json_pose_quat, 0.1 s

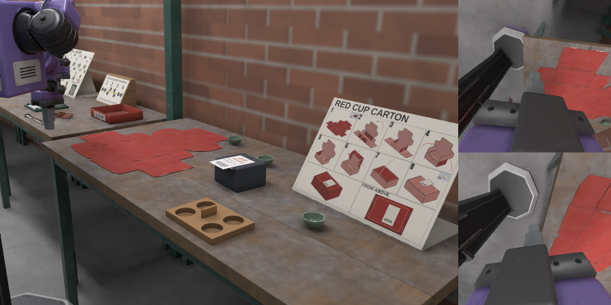R 270 -48 119, -7 0 -100, 96 -26 -7, 0. L 462 50 174, -17 -5 -98, 75 -65 -10, 0. Base. Camera -1006 -1002 509, 92 23 -31, 25 -97 2
{"right": {"position": [0.270, -0.048, 0.119], "rotation": [0.020, -0.795, -0.606, 0.028], "gripper": 0.000}, "left": {"position": [0.462, 0.050, 0.174], "rotation": [0.012, -0.904, -0.417, 0.090], "gripper": 0.000}, "base": [0.000, 0.000, 0.000]}

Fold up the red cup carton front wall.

{"right": {"position": [0.270, -0.049, 0.119]}, "base": [0.017, -0.001, -0.127]}
